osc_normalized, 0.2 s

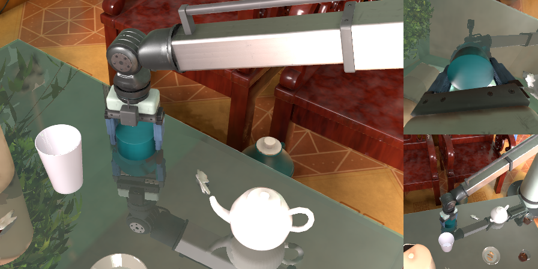R 340 -919 481, 0 0 -100, -46 89 0, 84. Camera 899 -381 1225, -60 -40 -69, -58 81 3

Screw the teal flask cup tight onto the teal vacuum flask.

[-0.009, 0.004, 0.093, 0.000, 0.000, 0.000, -0.60]
